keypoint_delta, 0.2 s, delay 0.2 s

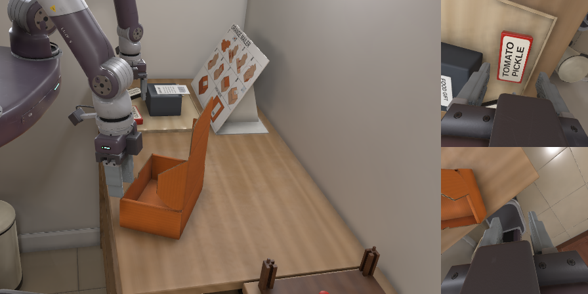R -139 574 829, 9 100 -2, -21 0 -98, 44. L -227 698 1515, 2 100 1, -94 2 -35, 76. Base. Camera 788, 5 49 87, 99 -11 0

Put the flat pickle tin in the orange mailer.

R501500501499500499499500499 L499552501501500500501500500 B500500500
